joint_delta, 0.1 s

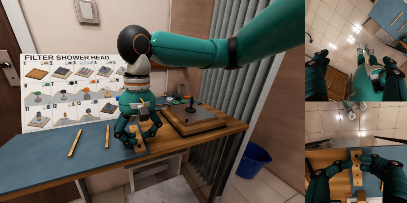R joints 47 67 -43 129 71 -93 8, 345 -240 39, 0 2 -100, 54 84 2, 14, tips 0 -16 129, 12 15 131, -12 15 130. L joints 123 76 -68 115 -54 104 -17, 341 184 389, 0 0 -100, 0 -100 0, 126, tips 0 75 145, 12 -74 147, -12 -74 147. Torso joints 465. Base. Head -52 22. Camera 165 -73 252, 58 -73 -37, -78 -62 0

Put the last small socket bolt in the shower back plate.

R495498509502499495500500t500500500i500501499m500500500 L502501501500501501501500 B500500500
